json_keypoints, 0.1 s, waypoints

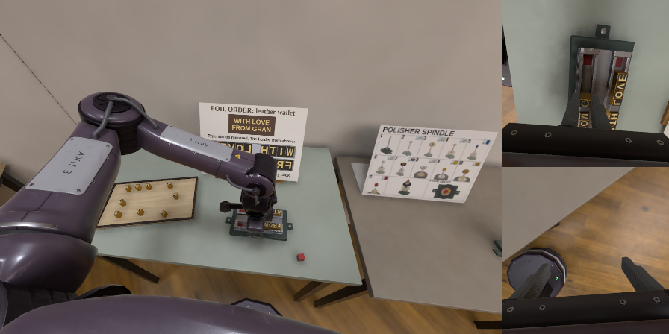R 223 -641 85, 0 0 -100, -39 -92 0, 110. L 395 49 67, 13 2 -99, 99 10 13, 16. Base. Head 11 49. Camera 131 13 655, 64 13 -75, 20 -98 0
{"right": {"points": [222.4, -640.9, 205.5, 248.2, -580.6, 85.8, 197.8, -700.5, 85.2]}, "left": {"points": [378.9, 46.8, 186.2, 412.5, 50.5, 69.7, 377.2, 47.0, 64.9]}, "base": [0.0, 0.0, 0.000], "head": [0.199, 0.850]}

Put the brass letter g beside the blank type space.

{"right": {"points": [223.2, -640.1, 205.8, 247.9, -579.8, 85.9, 198.0, -699.9, 85.7]}, "left": {"points": [395.2, 46.7, 179.2, 408.0, 48.3, 59.5, 388.1, 46.4, 59.0]}, "base": [0.1, -0.2, -0.001], "head": [0.196, 0.850]}
